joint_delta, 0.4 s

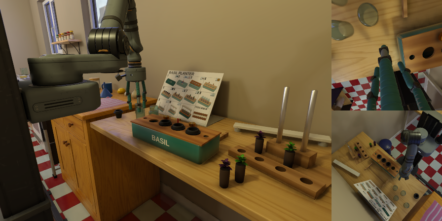R joints 22 -62 34 126 -7 23 3, 438 137 115, 0 0 -100, 53 -85 0, 66. Torso joints 881. Base. Camera -111 -639 370, 66 69 -28, 72 -70 -2

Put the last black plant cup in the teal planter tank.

R380532567373495565565500 B500500500
